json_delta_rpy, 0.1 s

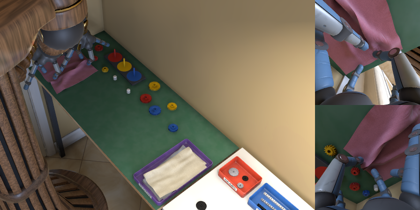R 607 203 804, 0 0 -100, 26 97 0, 40, tips 0 -30 178, 144 0 159, 0 30 179, -146 0 158. L 424 276 811, 0 0 -100, -6 -100 0, 49, tips 0 35 179, 146 0 157, 0 -34 179, -146 0 157. Base. Camera -559 -953 2297, 56 34 -75, 55 -84 3

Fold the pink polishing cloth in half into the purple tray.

{"right": {"position": {"x": -0.6, "y": 0.5, "z": -1.7}}, "left": {"position": {"x": 0.8, "y": 0.4, "z": 0.2}}}
